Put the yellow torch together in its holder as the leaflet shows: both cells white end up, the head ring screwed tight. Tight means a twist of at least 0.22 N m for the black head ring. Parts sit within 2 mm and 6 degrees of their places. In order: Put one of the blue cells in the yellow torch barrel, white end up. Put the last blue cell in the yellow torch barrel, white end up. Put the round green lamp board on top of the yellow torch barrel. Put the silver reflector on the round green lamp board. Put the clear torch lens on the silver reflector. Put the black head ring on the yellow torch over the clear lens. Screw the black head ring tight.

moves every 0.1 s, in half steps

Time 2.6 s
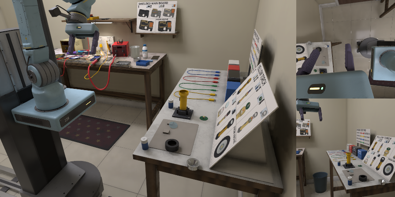C526 R432536422487581443402499521072e369471488

hold
B505500500
B516500500
B526500500
B525500500
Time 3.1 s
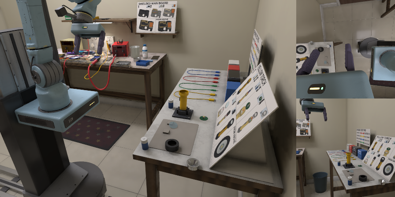C526 R440536420487581443402499521072e375471486

hold
hold
hold
hold
hold
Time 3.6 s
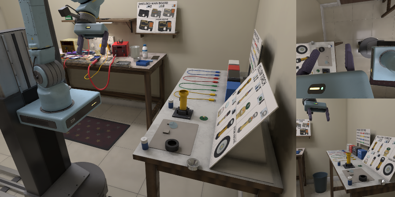C526 R441536419487581443402499521072e378471485

hold
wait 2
R500508500e500508500
R500522500e500522500
R500536500e500536500
R500548500e502542499
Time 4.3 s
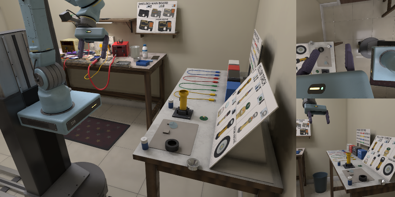C526 R441540419487581443402499521072e378476485

R500554500e503542498
R500548500e502542499
R500542500e500542500
R500540500e498542501
R500542500e500542500
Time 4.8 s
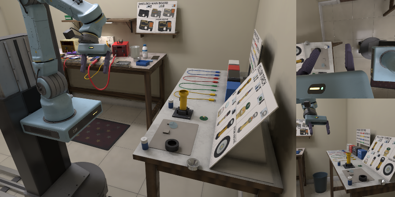C526 R441553419487581443402499521072e378487484

R500540500e500542500
R500536500e498542501
R500524500e497538502
hold
hold
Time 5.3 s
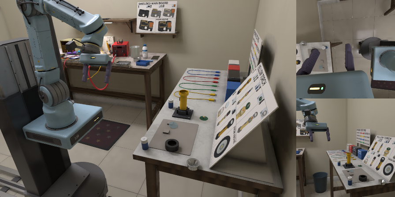C526 R441561419487581443402499521072e378497485

hold
hold
hold
R514514499509514499466
R529528499516530495500
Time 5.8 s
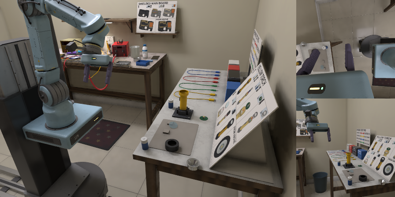C526 R443562419484584448404499528068e380496483

R538536497521538495500
R536534501523540491500
R536532501522540489500
R536532499522542489500
R536532499522542486500
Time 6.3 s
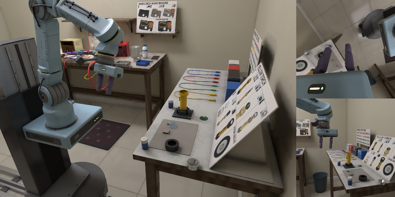C526 R453572419477594474421497561038e396499473

R538532497521542485500
R536532499519542482500
R536532496518544480500
R534530495516544478500
R536532496516544478500
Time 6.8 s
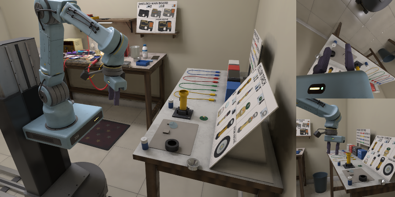C526 R462580419489599499451496587038e405503465

R536530496512544476500
R536530496510544476500
R535530497508544474500
R537532493508544474500
R534532493506544474500
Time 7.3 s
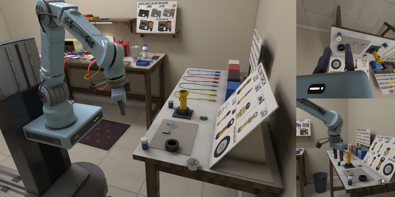C526 R473589417513599508489494599038e407505460

R534532493503544473500
R535530494500542473500
R537530493498542474500
R535532494497544475500
R534534493492542476500
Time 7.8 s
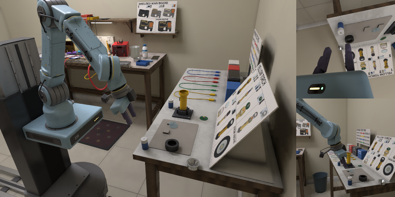C526 R482597415538593497528492596038e409505460

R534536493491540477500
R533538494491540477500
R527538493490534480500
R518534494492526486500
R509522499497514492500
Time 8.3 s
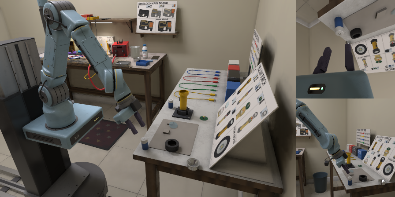C526 R489607413549584477555491583038e414508459

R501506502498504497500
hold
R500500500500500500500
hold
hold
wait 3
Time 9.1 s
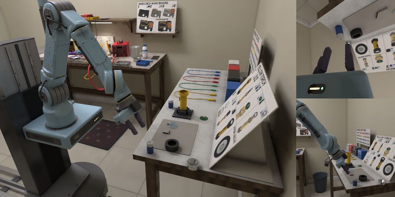C526 R489607414549584476555491583038e415508459

R516512491498500504500
R533526481495500506500
R544536478494500509500
R539536479494500509500
R526534488495500506500
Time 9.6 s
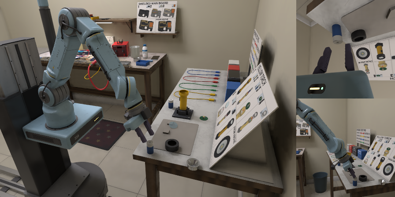C526 R498615409544586473555499583038e427514459

R511532492
R500522493
R495516494
R496508495
hold
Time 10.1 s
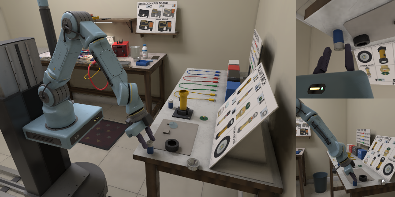C526 R498619408543586472555499583038e430517457

hold
hold
R500500500500500500480
hold
hold
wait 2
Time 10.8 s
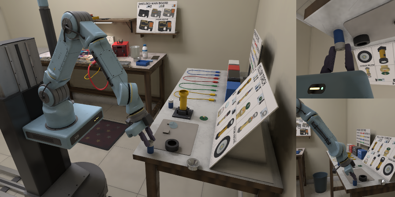C526 R498619407543586472555499583025e430517457

hold
R501488504
R507468513500498500490
R519452533498492501500
R536450560498488501500
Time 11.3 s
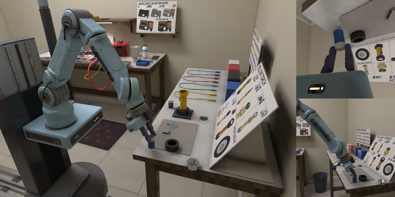C526 R500613411544586473553500585024e429515462

R547450582500484500500
R550452587500482500500
R552454589500482500500
R554456592500480500500
R551454591500480500500
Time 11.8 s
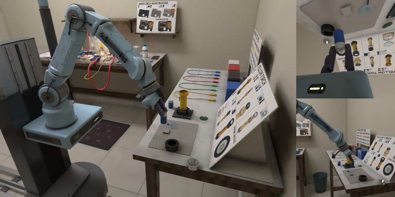C526 R513601434548586480539500592024e429512477

R551454591500480500500
R554456592500478500500
R553456590500478500500
R552456589502480499500e509506536
R553454590502480499500e511508536
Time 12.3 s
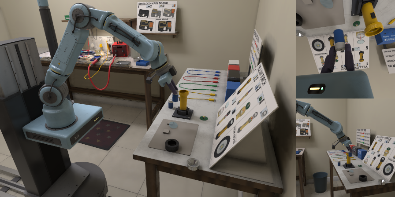C526 R527588459551586490520500598024e430512487

R552460589500482500500e515512531
R548466584500484500500
R538488566500488500500
R524512540500492500500
R510522517500494500500
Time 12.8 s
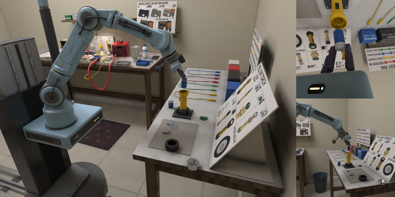C526 R538583478551586496507500600024e434515493

R502514503
hold
hold
hold
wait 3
R498514497503500498500
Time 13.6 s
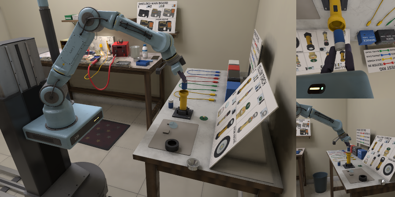C526 R538585479551586497506500600024e435516493

R494528495508500497500
R496532495
R499528498503500500500
R500528500
R499528498
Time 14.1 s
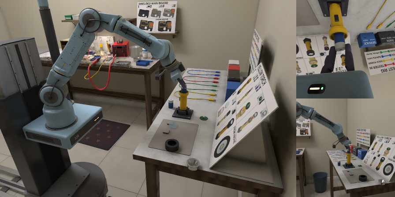C526 R537593478552585500506496600024e437517490

R500524500
R498518501
R500510500
hold
hold
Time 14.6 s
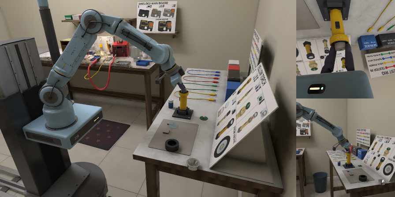C526 R537597478552585500506496600024e438518490

hold
R500500500500500500515
R500500500500500500514
hold
hold
R500496500
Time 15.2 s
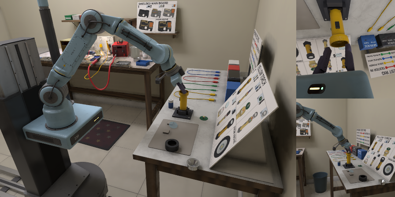C526 R537597478552585500506496600038e438518490

R498478501
R493462507499498498500
R473474532498496497500
R454502556498494497500
R445528567498492497500
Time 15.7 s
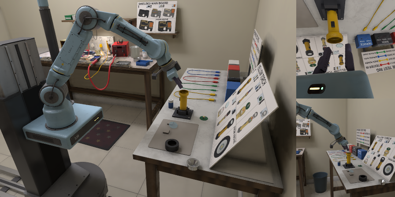C526 R532592484554584501503497600038e431513493

R447546563498492497500
R459562549496492498500
R473566532496494498500
R489560515499496498500
R496544505499496498500
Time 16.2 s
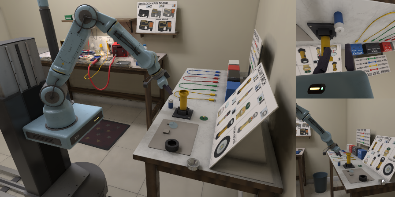C526 R522607496556583502497500600038e430513496

R499526498
hold
hold
hold
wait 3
R503514508
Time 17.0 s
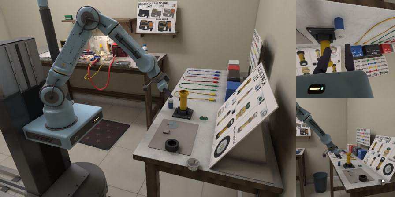C526 R522611495556583502496500600038e432514495

R506530515
R507536513
R502530503
R499522496
R500516493
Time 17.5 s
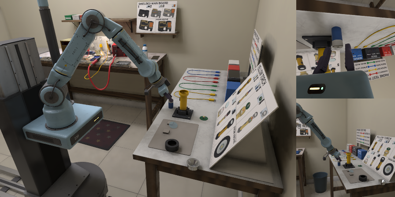C526 R523618497556583502496500600038e437518495

R501508494
hold
hold
hold
R500500500500500500480
hold
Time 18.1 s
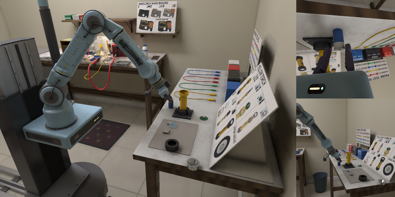C526 R523619496556583502496500600037e438518494

hold
hold
hold
hold
R500488500
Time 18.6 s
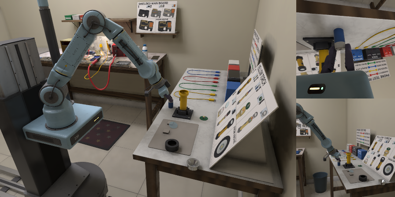C526 R523619496556583502496500600024e438518494

R500466500500502500490
R500440497
R504418495500502500500
R509406486500504500500
R518404477500506500500
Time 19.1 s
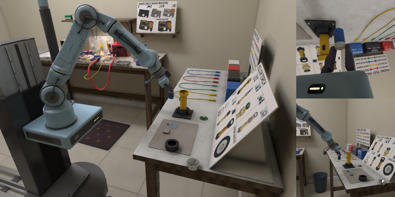C526 R524602495556583501498500600024e429512497

R527406466500506500500
R533412457500506500500
R538418450500506500500
R542424445500506500500e516508488
R538458450e526514491
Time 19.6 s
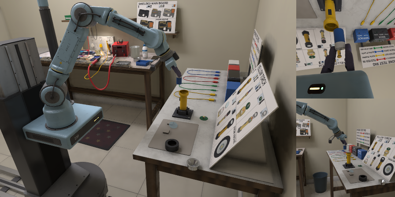C526 R533579483556583498504500600024e428511495

R529512465500504500500e531518492
R518546477
R506550491500502500500
R500534500
R500516503
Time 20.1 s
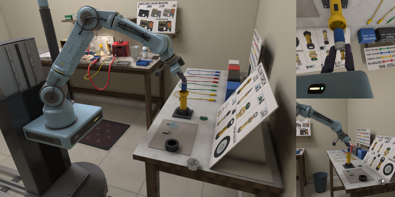C526 R538586478555583497506500600024e434515493

R500504500
hold
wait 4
R499508498
R500518497
R500524497
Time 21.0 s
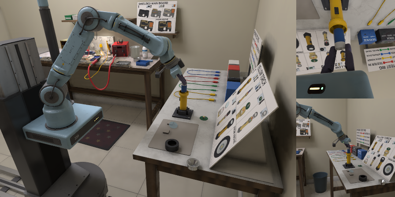C526 R538588478555583497506500600024e435516493

R500524500
R498526501
R498528501
R500526500
R500522500
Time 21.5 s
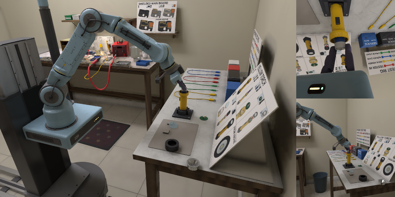C526 R538595478555583497506500600024e437517492

R500512500
hold
hold
hold
R500500500500500500514
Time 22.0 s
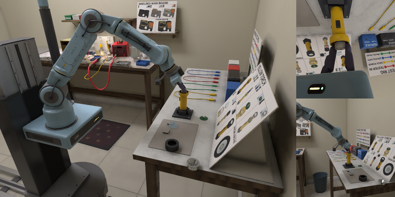C526 R538597478555583497506500600024e437518492

R500500500500502500507
hold
hold
R499488498498498501500
R499466498500494503500
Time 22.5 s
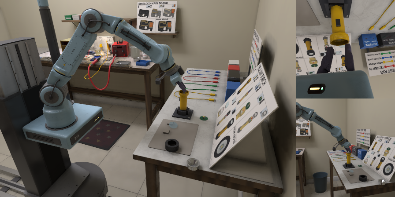C526 R538595478555584496506501600031e437517493

R511462492501488509500
R535478477501478519500
R554512469499470526500
R556544462497468527500
R553564464497466527500
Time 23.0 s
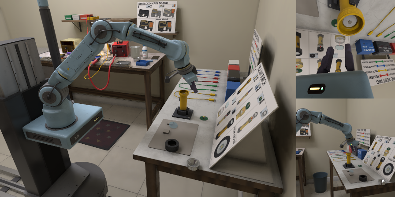C526 R548597471537593506482501598031e449528484

R547570469496468525500
R540570474495470524500
R532574479494472522500
R523574484492474520500
R511562492495480514500
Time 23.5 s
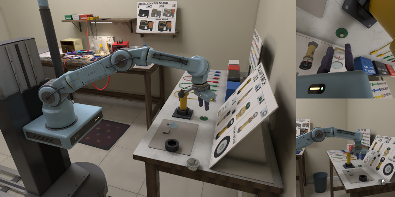C526 R557616465515599507457500590031e468557475

R503546498496488508500
R500522500
R501508502
hold
hold
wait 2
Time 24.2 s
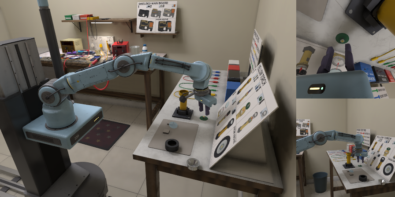C526 R557621464512599507454500589031e471563475

hold
R502516503500500500491
R505530506
R504534505
R501528502
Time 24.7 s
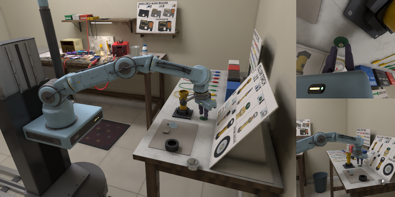C526 R558626465512599507454500589022e472565475

R502520496
R504512495
hold
hold
R500500500
hold
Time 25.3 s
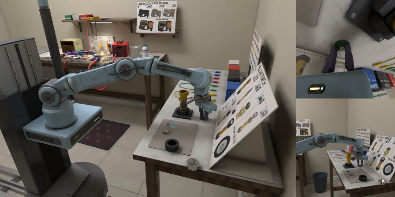C526 R558629465512599507454500589022e472567475

R500500500500500500486
hold
hold
hold
hold
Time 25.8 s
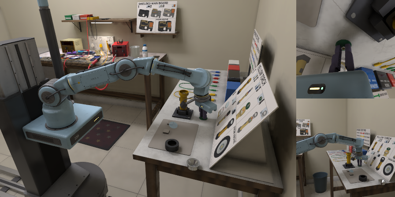C526 R558629465512599507454500589011e472567475

R500500500500500500496
R500496500500500500504
R500476500
R500452500
R496426501
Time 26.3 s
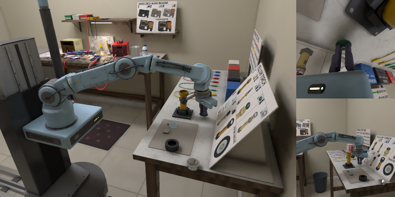C526 R558622465512599507454500589010e472566475

R488410504
R474402512
R462404520
R452410525
R444416528
